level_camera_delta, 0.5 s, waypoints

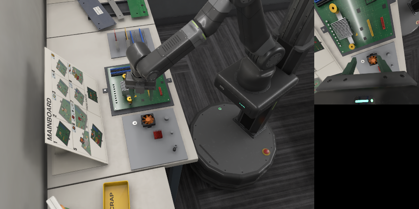R -49 929 694, 0 100 0, 100 0 -5, 61. Base. Camera 1882, 1 82 58, 100 -1 0

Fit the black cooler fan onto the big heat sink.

R523530453499471500504 B500500500
